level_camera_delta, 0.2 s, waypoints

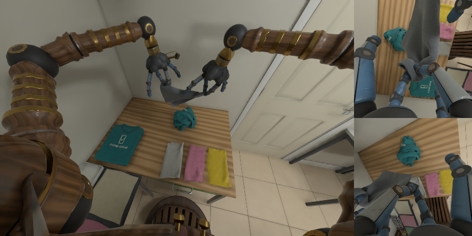R 164 411 561, -19 97 18, 23 22 -95, 0, tips 0 -4 179, 115 0 177, -2 14 184, -116 0 177. L -73 410 623, 22 97 -5, 64 -18 -75, 3, tips 0 13 179, 115 0 177, 6 -9 179, -116 0 177. Base. Head 11 49. Camera 1672, 0 76 65, 100 0 0

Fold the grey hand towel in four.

R499476501482506482500t500512493i501500500m502471484r500500500 L496504494502512496497t500485491i500500500m494523485r500500500 B501500500
